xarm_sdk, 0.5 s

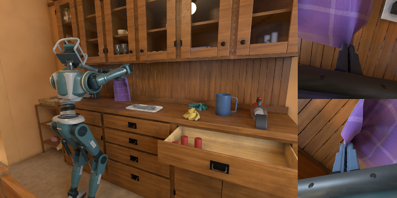R 606 -103 486, 95 -7 -31, -23 51 -83, 2. L 630 66 486, 95 -7 -31, 8 100 0, 2. Base. Camera -851 -1266 599, 85 50 -20, 50 -87 -3
right.set_servo_cartesian([605.6, -103.4, 486.0, -110.4, 28.0, -104.0])
right.set_gripper_position(18)
left.set_servo_cartesian([629.7, 65.9, 486.3, 179.7, 72.1, 175.2])
left.set_gripper_position(16)
base.move(0.0, 0.0, 0.0)

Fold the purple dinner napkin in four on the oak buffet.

right.set_servo_cartesian([570.8, -101.3, 463.0, -115.5, 27.5, -106.7])
right.set_gripper_position(24)
left.set_servo_cartesian([595.7, 70.1, 462.5, 180.1, 67.6, 175.5])
left.set_gripper_position(23)
